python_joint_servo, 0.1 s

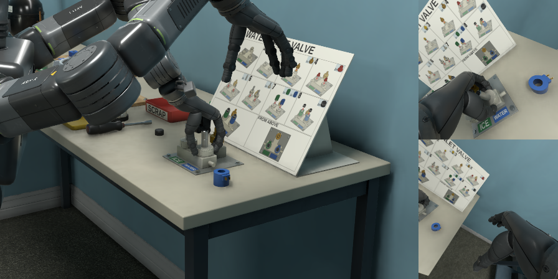R joints 125 48 -81 89 -85 84 -158, 541 -221 282, 0 0 -100, 92 38 0, 96, tips 15 -12 123, 21 106 124, 4 106 125, -13 107 122, -28 104 102. L joints 127 16 -117 111 75 -79 117, 491 50 45, 0 1 -100, -93 -37 0, 35, tips 16 -24 124, 24 -74 125, 6 -74 125, -10 -41 65, -22 -39 58. Torso joints 197. Camera 261 -1452 564, 15 94 -31, 99 -16 1
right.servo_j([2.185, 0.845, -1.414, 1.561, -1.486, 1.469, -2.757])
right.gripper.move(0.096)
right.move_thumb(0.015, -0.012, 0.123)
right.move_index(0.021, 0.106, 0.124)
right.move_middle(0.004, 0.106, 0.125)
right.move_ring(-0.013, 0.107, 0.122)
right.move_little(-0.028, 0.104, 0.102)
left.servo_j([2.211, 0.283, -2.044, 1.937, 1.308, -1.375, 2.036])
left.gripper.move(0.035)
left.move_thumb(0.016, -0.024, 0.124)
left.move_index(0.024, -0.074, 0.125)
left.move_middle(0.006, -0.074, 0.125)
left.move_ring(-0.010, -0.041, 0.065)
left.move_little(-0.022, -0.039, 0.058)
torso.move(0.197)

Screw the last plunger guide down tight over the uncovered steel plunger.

right.servo_j([2.186, 0.845, -1.414, 1.561, -1.486, 1.470, -2.757])
left.servo_j([2.215, 0.443, -2.060, 2.033, 1.179, -1.106, 1.647])
left.gripper.move(0.019)
left.move_thumb(0.016, -0.039, 0.120)
left.move_index(0.023, -0.065, 0.123)
left.move_middle(0.006, -0.066, 0.123)
left.move_ring(-0.010, -0.041, 0.062)
left.move_little(-0.020, -0.040, 0.055)
